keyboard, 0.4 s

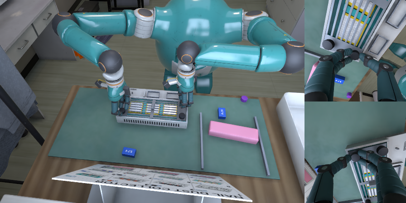R -140 649 519, 0 100 0, 31 -1 95, 15, tips 0 -18 145, 12 15 146, -12 15 146. L 100 650 556, 0 100 0, -24 0 97, 15, tips 0 18 145, 12 -15 146, -12 -14 146. Base. Camera 1519, -3 76 65, 100 3 0

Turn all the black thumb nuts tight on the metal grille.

R> d1 e48 x15 thumb 0 -4 1 index 0 2 1 middle 0 3 0 L> r1 e47 x1 thumb 0 5 2 index 0 -3 1 middle 0 -5 1
